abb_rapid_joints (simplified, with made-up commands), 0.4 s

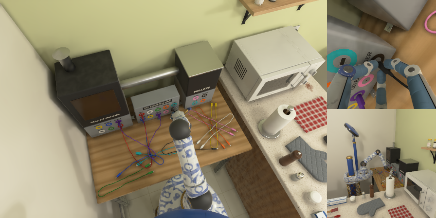R joints -4 48 -20 114 -26 -35 -150, 649 -106 58, 76 -4 -65, -65 4 -76, 13, tips 0 -16 147, 14 6 148, -11 6 147. Torso joints 587. Base. Camera 9 180 1335, 47 -15 -87, -32 -95 -1
MoveAbsJ [-3.8,48.4,-20.4,114.4,-26.3,-35.2,-150.4], v10, fine, tool0;
g_MoveTo 13.2;
Set_thumb [0.0,-15.9,146.5];
Set_index [14.1,5.5,147.7];
Set_middle [-11.2,6.0,146.6];
Set_torso [587.2];
Set_base [0.0,0.0,0.0];

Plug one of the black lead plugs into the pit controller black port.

MoveAbsJ [-2.6,47.6,-20.8,117.8,-29.3,-39.8,-151.8], v40, fine, tool0;
g_MoveTo 19.7;
Set_thumb [0.0,-18.6,146.5];
Set_index [17.0,8.0,146.5];
Set_middle [-14.1,8.4,146.3];
